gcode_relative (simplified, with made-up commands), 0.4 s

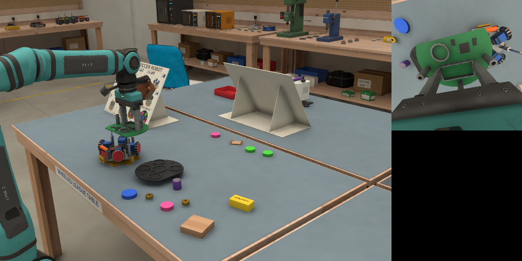R 522 165 171, 0 -1 -100, -12 99 -1, 75. Base. Camera -100 -1189 670, 52 78 -34, 82 -56 -4

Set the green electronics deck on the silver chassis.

G91 G1 X7.9 Y76.0 Z-6.3 A-0.1 B0.1 C-2.2 S65.5
